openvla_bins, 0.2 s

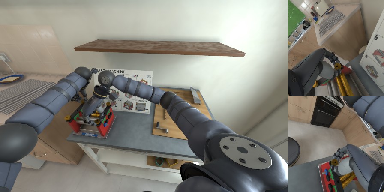R -235 125 488, 0 78 62, -79 38 -48, 18, tips 16 30 124, 24 62 125, 6 63 125, -10 41 57, -21 41 52. L -383 30 606, 0 78 62, 98 13 -17, 18, tips 15 -29 124, 24 -63 125, 6 -63 125, -10 -41 57, -21 -40 52. Base. Head -33 39. Camera 545, 0 -78 -63

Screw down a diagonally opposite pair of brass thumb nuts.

128 128 128 128 160 154 8 128 128 128 128 128 128 128 127 128 128 128 128 128 128 128 128 128 128 128 159 153 10 128 128 128 128 128 128 128 128 128 128 128 128 128 128 128 128 128 128 128 128
